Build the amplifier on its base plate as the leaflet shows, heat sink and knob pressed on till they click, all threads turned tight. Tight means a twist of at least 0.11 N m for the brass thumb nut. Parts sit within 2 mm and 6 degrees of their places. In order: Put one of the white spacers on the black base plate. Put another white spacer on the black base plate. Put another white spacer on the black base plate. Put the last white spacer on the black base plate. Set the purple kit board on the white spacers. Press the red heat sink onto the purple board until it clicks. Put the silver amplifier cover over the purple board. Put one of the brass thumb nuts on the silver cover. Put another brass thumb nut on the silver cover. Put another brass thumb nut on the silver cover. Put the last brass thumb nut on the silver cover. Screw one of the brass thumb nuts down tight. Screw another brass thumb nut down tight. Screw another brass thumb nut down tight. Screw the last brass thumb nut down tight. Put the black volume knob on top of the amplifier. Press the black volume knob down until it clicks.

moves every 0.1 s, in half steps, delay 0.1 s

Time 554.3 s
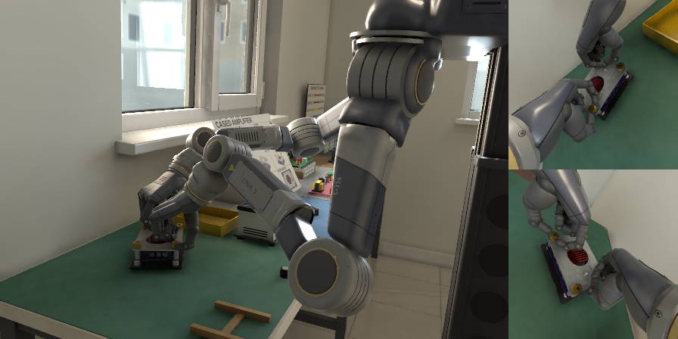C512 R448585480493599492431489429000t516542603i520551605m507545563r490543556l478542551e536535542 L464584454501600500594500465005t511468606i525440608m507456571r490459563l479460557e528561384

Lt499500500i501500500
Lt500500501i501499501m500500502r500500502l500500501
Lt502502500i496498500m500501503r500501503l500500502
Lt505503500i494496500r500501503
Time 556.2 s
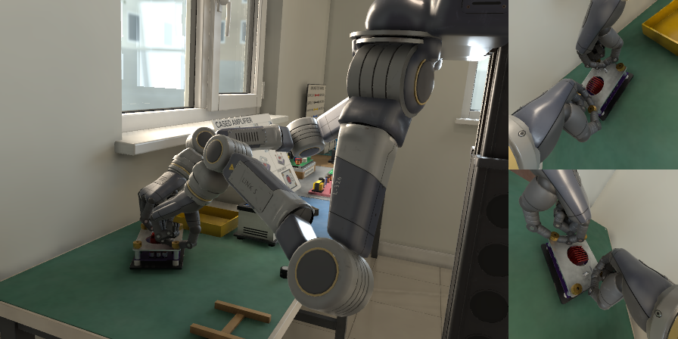C512 R448585480493599491431489429000t516542603i520551605m507545563r490543556l478542551e536535542 L464584454500600500594500465004t518467606i518441608m507456564r490459557l478459552e528561384

Li501505497r499499499l500499499
hold
Lt500496498r500498499
Lt500495497i501506497m500499499
Lt500494497i501507497
Lt500493497
Lt501492497i502508496
Lt501491496i502509495
Lt501495497i501504497m500500501r500500501l500500501
Lt500502499i499496500m500500502r500501502l500500502
Lt500503500i499495500m500500503r500501502l500501502
Lr500501502l501501502
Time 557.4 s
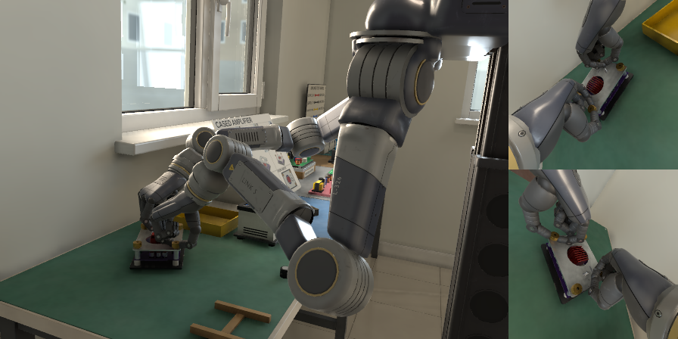C512 R448585480493599491431489429000t516542603i520551605m507545563r490543556l478542551e536535542 L464584454501600500594500465006t518467605i518439608m507455564r490458558l478459553e528561384

Lt501501500m500500502r500500502
Lm500500502l500500502
Lt501499500i500501500r500500501
Lt500496499i500505499m500500502r500500501l500500501
Lt500491497i502511497r500500501
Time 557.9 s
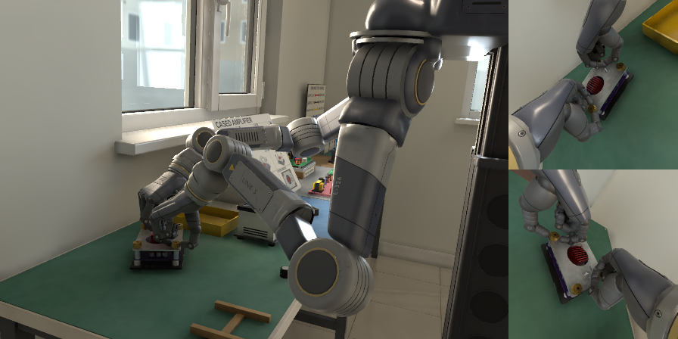C512 R448585480493599491431489429000t516542603i520551605m507545563r490543556l478542551e536535542 L464584454500600500594500465008t519468606i518437608m507455568r490458560l478460555e528561384

Lt500488496i502513496r500500501
Lt498489496i502512495l501500501
Lr500500501
Lt498489495
